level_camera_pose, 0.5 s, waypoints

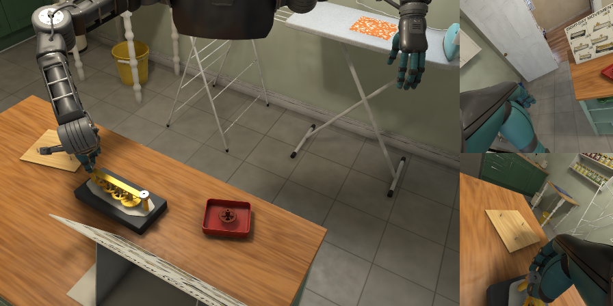R -374 803 800, 0 100 0, -23 0 97, 18, tips 15 30 124, 25 62 125, 6 63 125, -10 42 57. L 452 528 895, 0 100 0, 3 0 100, 96, tips 15 12 123, 21 -106 124, 4 -106 125, -13 -107 122. Base. Camera 906, 2 68 73, 100 -3 0
R406701450500600500477500597018t500500500i500500500m500500500r500500500 L613632474500600500503500600096t500500500i500500500m500500500r500500500 B500500500

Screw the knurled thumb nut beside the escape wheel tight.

R406701450500600501570499572003t504517495i497490497m499491497
